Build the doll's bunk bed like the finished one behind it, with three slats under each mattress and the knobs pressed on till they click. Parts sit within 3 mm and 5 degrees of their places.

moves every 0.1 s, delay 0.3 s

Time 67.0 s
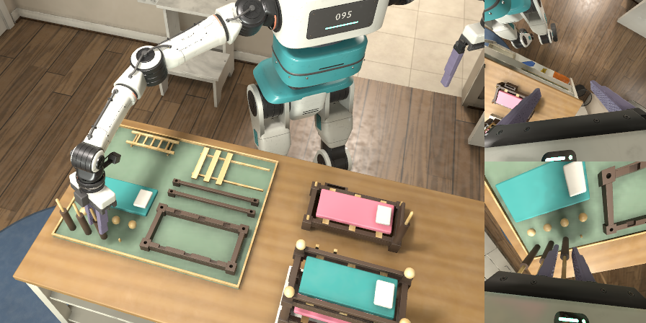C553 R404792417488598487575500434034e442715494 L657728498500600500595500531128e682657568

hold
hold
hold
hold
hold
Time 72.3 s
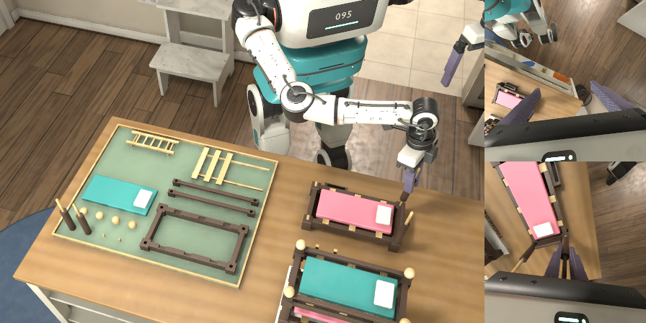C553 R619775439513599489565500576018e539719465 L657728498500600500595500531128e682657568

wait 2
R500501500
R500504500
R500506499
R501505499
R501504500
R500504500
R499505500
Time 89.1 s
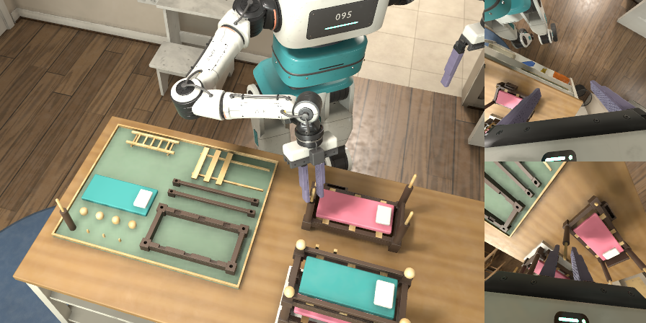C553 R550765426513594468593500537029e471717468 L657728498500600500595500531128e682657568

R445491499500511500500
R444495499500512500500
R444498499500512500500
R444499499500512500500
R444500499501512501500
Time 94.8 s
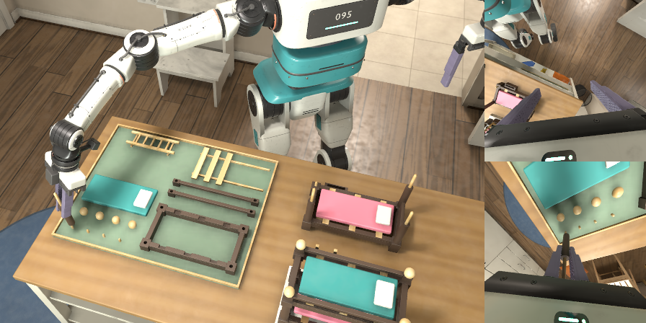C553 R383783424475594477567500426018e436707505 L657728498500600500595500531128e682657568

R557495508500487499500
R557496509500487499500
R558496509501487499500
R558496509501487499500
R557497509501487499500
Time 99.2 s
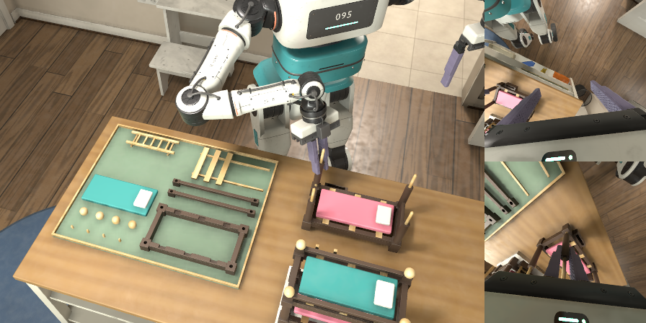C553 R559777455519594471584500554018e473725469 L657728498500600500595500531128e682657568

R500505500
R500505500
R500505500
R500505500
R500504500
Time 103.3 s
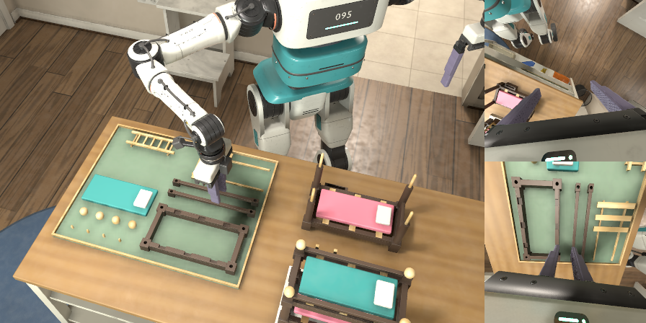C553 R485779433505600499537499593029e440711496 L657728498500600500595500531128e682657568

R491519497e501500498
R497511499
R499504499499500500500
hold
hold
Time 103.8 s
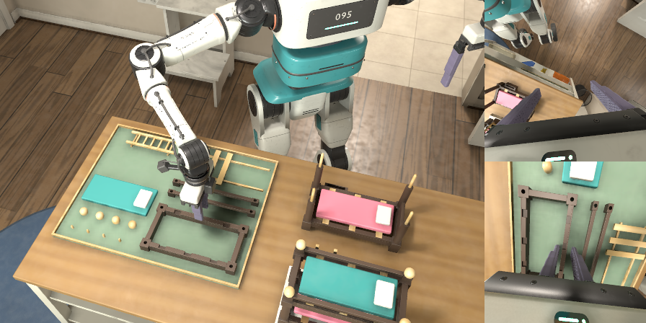C553 R474794430500600500529500596029e441713495 L657728498500600500595500531128e682657568

hold
hold
R500510500
R500520501500499500500
R500524501
R501521500
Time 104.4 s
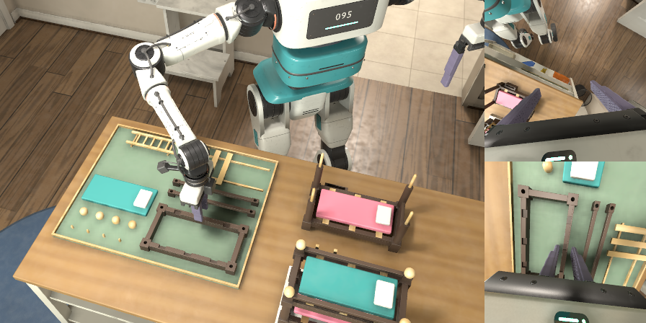C553 R474795430500600500529500596029e441713496 L657728498500600500595500531128e682657568

R500516500
R500510500
R500505500
R500502500
hold
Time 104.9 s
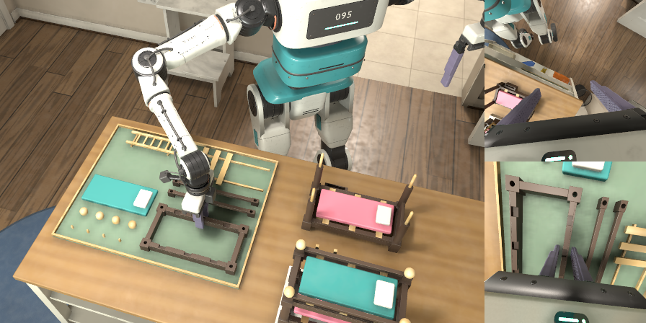C553 R474806430500600500528500596029e442716494 L657728498500600500595500531128e682657568

R501500500500500500470
hold
hold
hold
hold
hold
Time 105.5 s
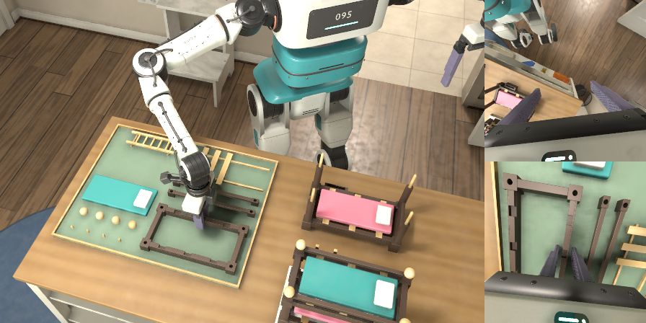C553 R474807430500600500528500596029e442717494 L657728498500600500595500531128e682657568

hold
hold
R500486500
R500470500
R500455499
R499447500
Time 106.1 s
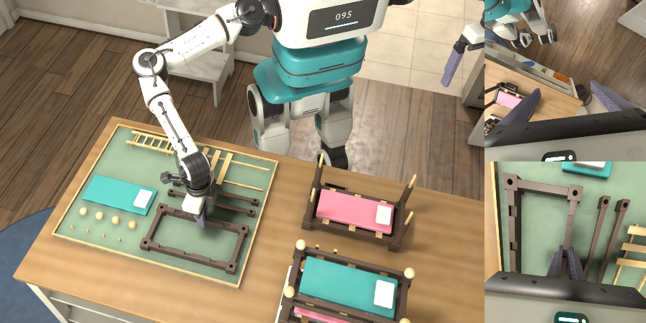C553 R474807430500600500528500596014e442717494 L657728498500600500595500531128e682657568

R500443500
R503444500
R513448502
R524451504
R532455504
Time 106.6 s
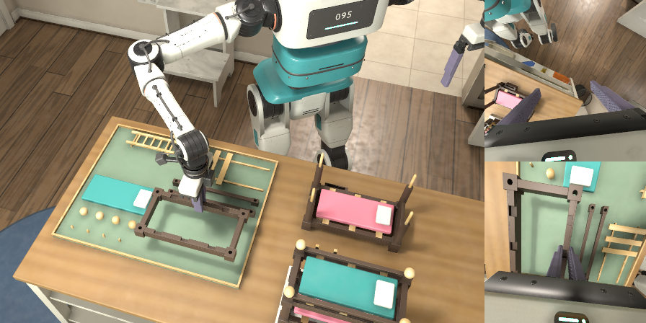C553 R474783430500600500528500596014e440711497 L657728498500600500595500531128e682657568

R537458505
R541462506e517497476
R544466506e519494475
R547471507e521488474
R549475507e523482475 Le500501499
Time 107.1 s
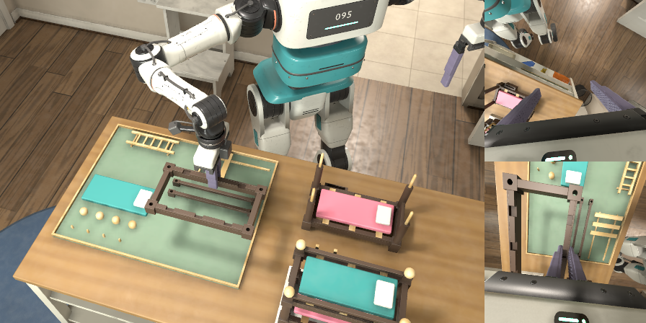C553 R488757432500600500528500596014e444710490 L657728498500600500595500531128e682657568

R552480507e525478477
R553484508e526476479
R554489508e528474481
R555493508e532473482
R555497508e536478482
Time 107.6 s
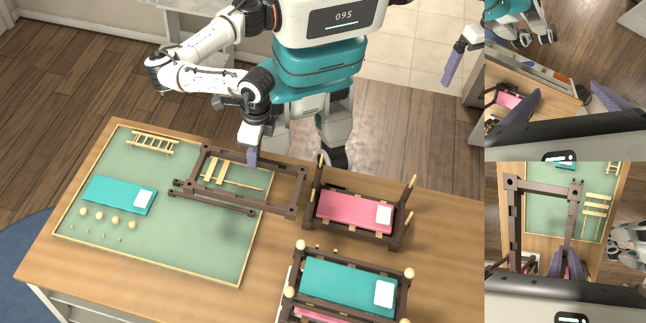C553 R513742436499600500528500596014e457702476 L657728498500600500595500531128e682657568

R555501508
R555505508
R555508508
R554510508
R553513508e544499490
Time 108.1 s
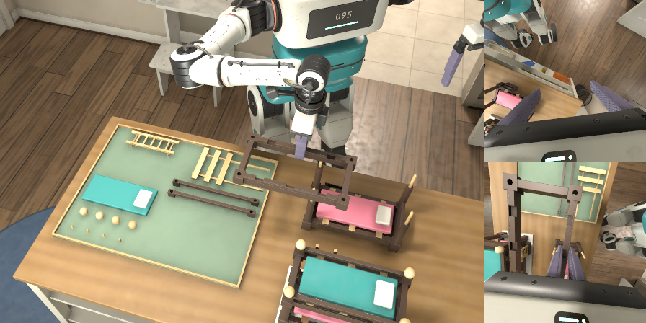C553 R543739441499600500528500596014e476690466 L657728498500600500595500531128e682657568

R552518507e543500493
R550520507
R542520506
R532519505
R520514503
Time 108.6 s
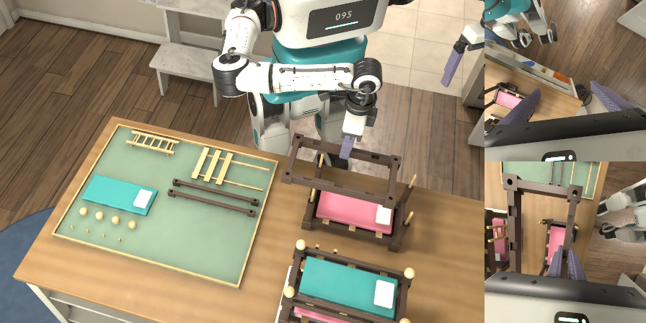C553 R572746445499600500528500596014e500690459 L657728498500600500595500531128e682657568

R511510501
R506505500
hold
R500500500
hold
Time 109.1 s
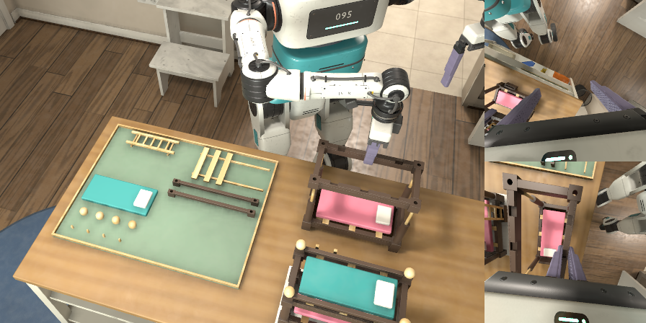C553 R588755448500600500528500596014e514694459 L657728498500600500595500531128e682657568

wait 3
R500500500
R500503500
R500505500
R500506500
R500505500
R500505500
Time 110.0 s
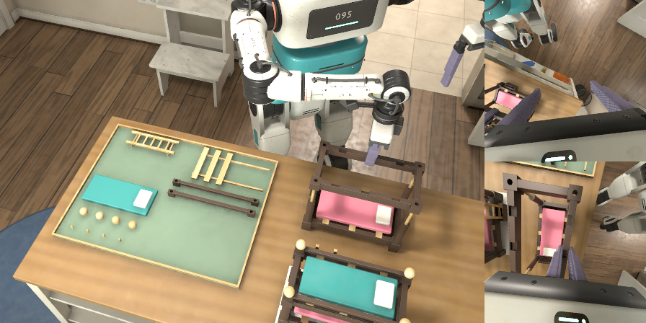C553 R588756448500600500528500596014e515695458 L657728498500600500595500531128e682657568

R500505500
R500505500
R500504500
R500504500
R500505500
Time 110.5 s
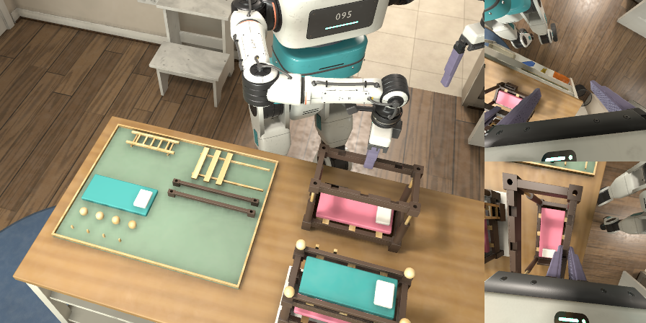C553 R588759448500600500528500596014e514697458 L657728498500600500595500531128e682657568

R500505500
R500505500
R500505500
R500505500
R500504500
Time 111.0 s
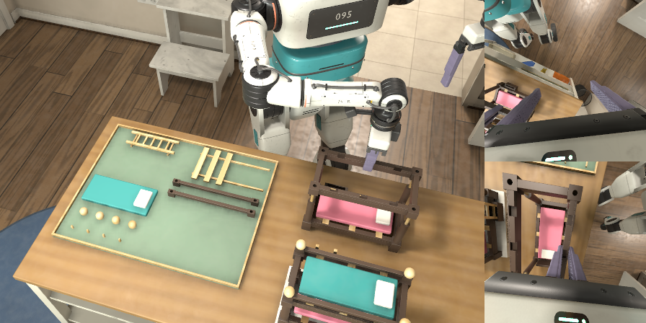C553 R589762448500600500528500596014e514698458 L657728498500600500595500531128e682657568

R500504500
R500505500
R500505500
R500505500
R500505500
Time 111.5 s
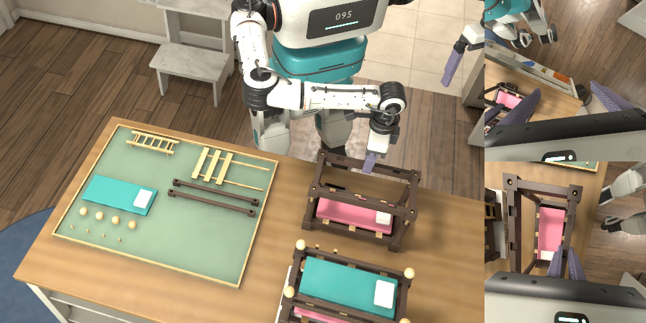C553 R589765448500600500528500596014e514700458 L657728498500600500595500531128e682657568

R500505500
R500505500
R500505500
R500505500
R500504500
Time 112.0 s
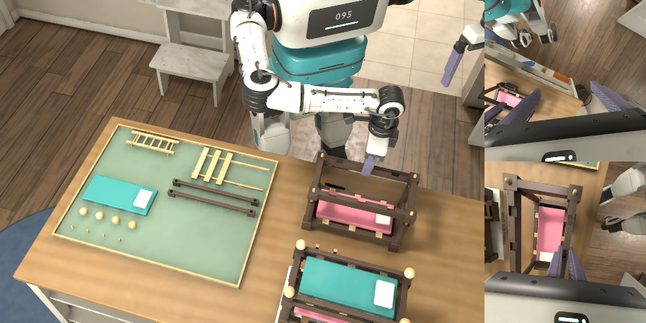C553 R589768448500600500528500596014e514701458 L657728498500600500595500531128e682657568

R500504500e501499500
R500505500e501499500
R500505500
R500505500
R500505500
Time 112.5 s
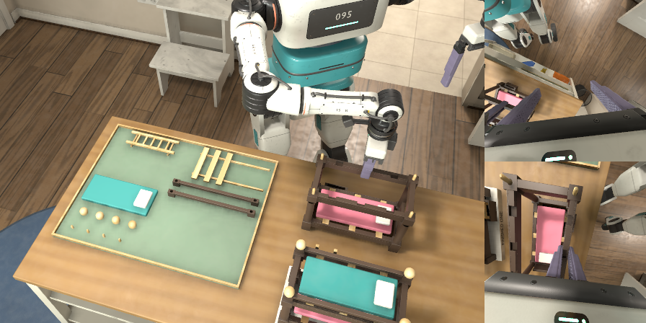C553 R589771448500600500528500596014e514702458 L657729498500600500595500531128e682657568

R500503500
hold
hold
hold
R500500500500500500510
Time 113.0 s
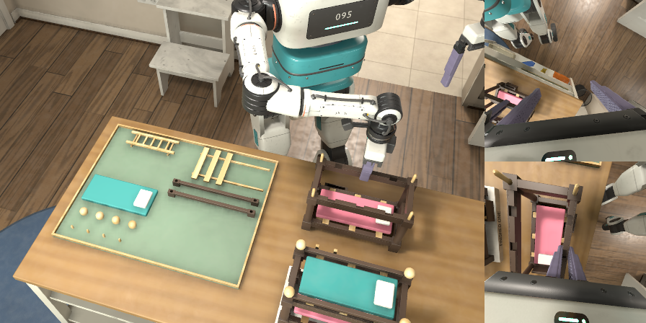C553 R589773448500600500528500596014e514703458 L657728498500600500595500531128e682657568

hold
hold
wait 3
R493488502500497500500
R485475504500494500500
R476465507500489500500
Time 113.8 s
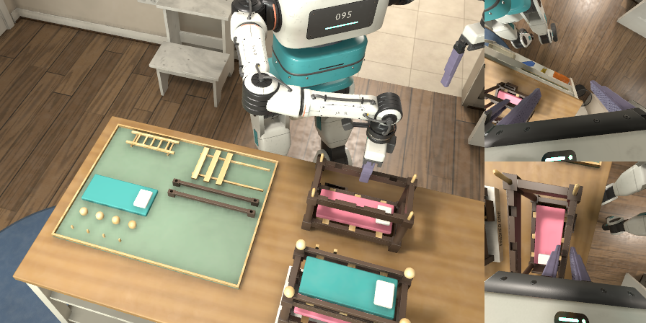C553 R589773448500600500528500596024e514703458 L657728498500600500595500531128e682657568

R468461509500485500505
R461466511500483501500e463483504
R458475512500481501500e461487506
R457485513501480501500
R457492513501480501500
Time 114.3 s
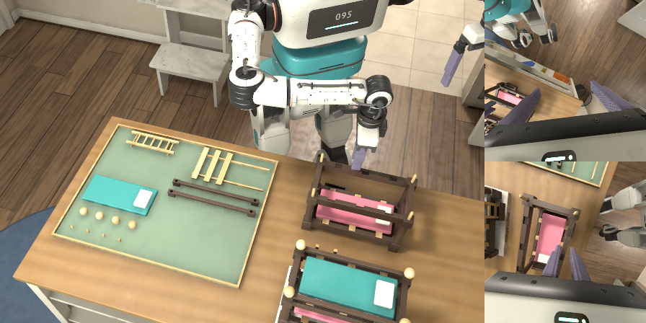C553 R579760450501600500513500599024e504698458 L657728498500600500595500531128e682657568

R456499513501481501500
R457504513501481501500
R457509513501481500500
R457513512500480500500
R457517512500480501500
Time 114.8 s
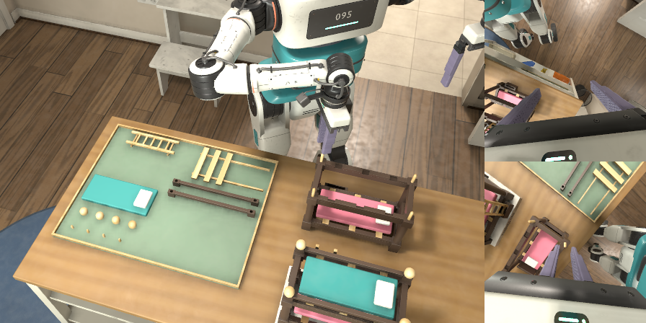C553 R556752457500600499477501597029e482695463 L657728498500600500595500531128e682657568

R458520513501481501500
R458523513501481501500
R457525512500481501500
R457528512500481500500
R457531513500480500500
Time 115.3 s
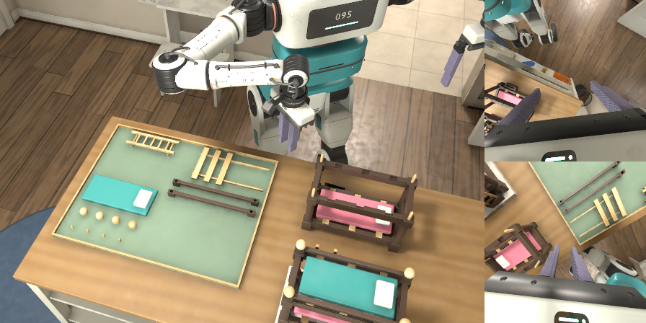C553 R532760464500600500443500582029e459702475 L657728498500600500595500531128e682657568

R458533513500480500500
R459535512500481501500
R460537512500482501500
R462537511500482500500
R469534509500485500500
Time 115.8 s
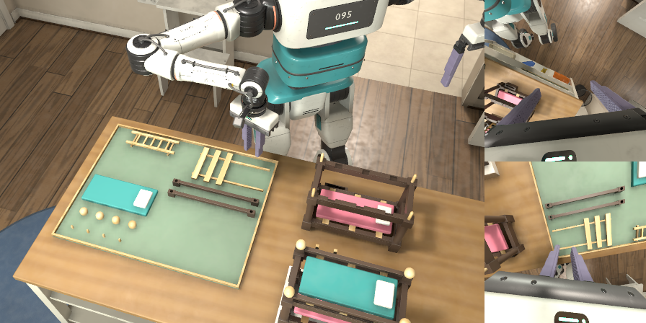C553 R509776470501600500417501556029e439706498 L657728498500600500595500531128e682657568

R476529506500489500500
R486519504500494500500e497500510
R494511502e498503503
R499504500499499501500
R500501500
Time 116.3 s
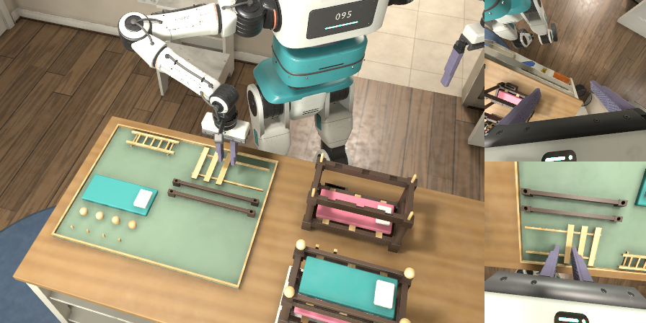C553 R491795476500600500405500530029e432704516 L657728498500600500595500531128e682657568

R500500500500500500500
hold
hold
R500508500
R501516500500499500500
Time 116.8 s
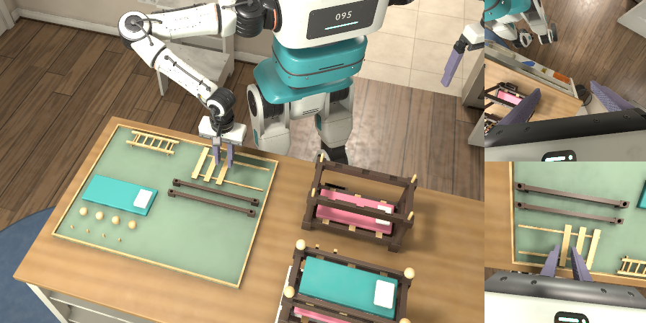C553 R489797476500600500404500528029e432705517 L657728498500600500595500531128e682657568

R501519501
R500517500
R500512500
R500507500
R500504500
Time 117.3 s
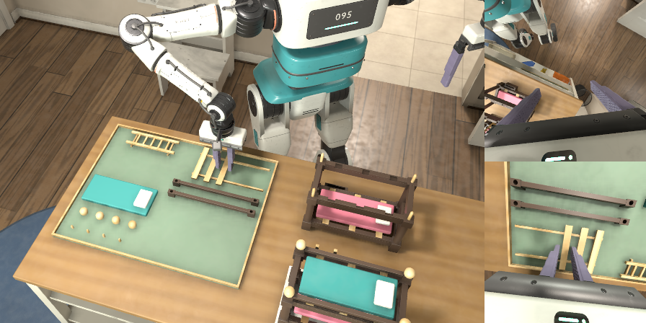C553 R490803476500600500404500527029e432705515 L657728498500600500595500531128e682657568

hold
hold
R500500500500500500479
hold
hold
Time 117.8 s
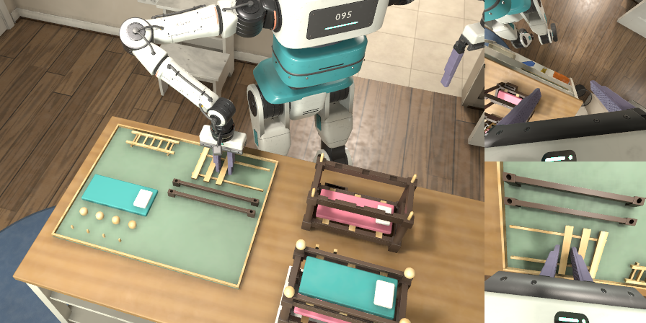C553 R489807476500600500404500527029e433706513 L657728498500600500595500531128e682657568

hold
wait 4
R502487499
R505472498
R514462494
R524458490500500499500
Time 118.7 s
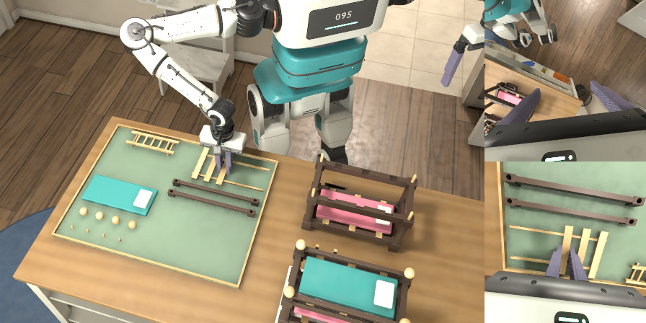C553 R489807476500600500404500527017e433706513 L657728498500600500595500531128e682657568

R530457487
R533458486501500498500
R536461485
R538464484500500498500e519498459
R540467482e524494458 Le500498500
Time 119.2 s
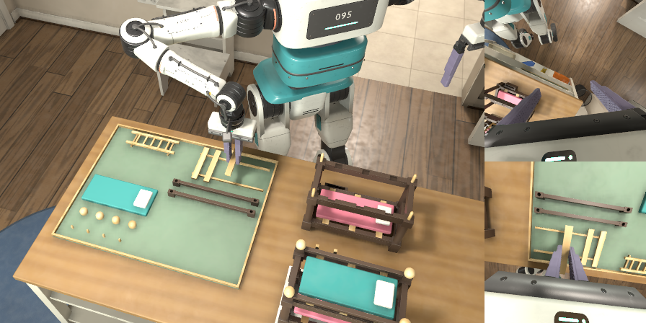C553 R499787472501600499404501527017e434706510 L657728498500600500595500531128e682657568

R542469482500500498500e529492458
R544472481500500498500
R545475480500500497500
R546478480499501497500
R547481480499501497500
